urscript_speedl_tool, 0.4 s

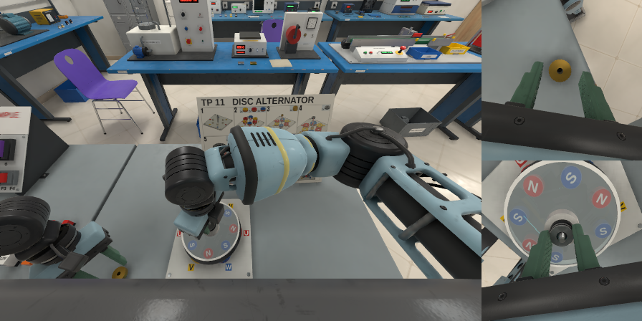R -81 420 147, 0 100 0, 38 0 92, 27. L -311 467 50, 27 94 -21, -61 0 -79, 46. Base. Head 0 50. Camera 517, 0 77 64, 100 0 0

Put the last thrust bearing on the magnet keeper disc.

speedl(in_tool([0.000, 0.000, 0.000, 0.00, 0.00, 0.00]), a=5) # right
rq_move(215) # right
speedl(in_tool([-0.014, 0.000, 0.037, 0.00, 0.00, 0.00]), a=5) # left
rq_move(149) # left
set_base([0.000, 0.000, 0.000])
set_head([0.00, 0.00])
